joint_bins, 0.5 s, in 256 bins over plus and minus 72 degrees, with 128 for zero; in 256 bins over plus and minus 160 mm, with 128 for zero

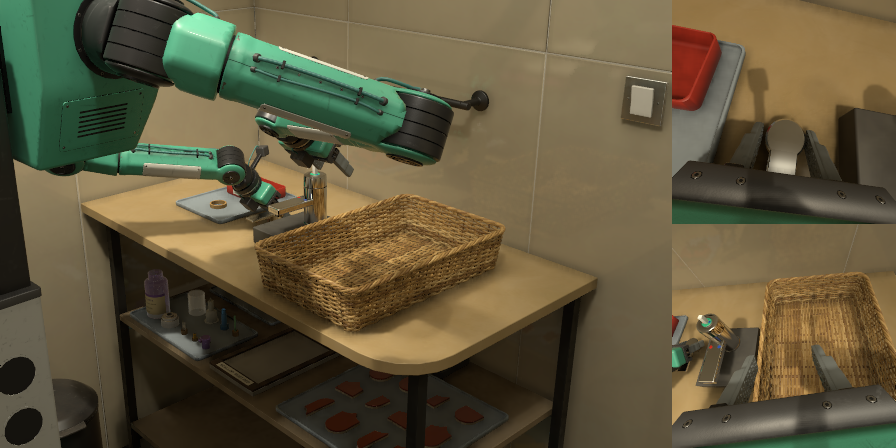R joints 65 42 -94 124 15 -77 -93, 561 -126 250, 73 7 -68, 10 -99 1, 66. L joints 26 23 -43 75 8 -46 -139, 706 213 19, 67 -3 -74, -3 -100 1, 50. Torso joints 815. Base. Camera -595 -1286 771, 66 66 -37, 71 -71 0

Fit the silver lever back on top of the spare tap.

128 128 128 128 128 128 128 153 128 130 128 133 129 124 128 77 128 128 128 128
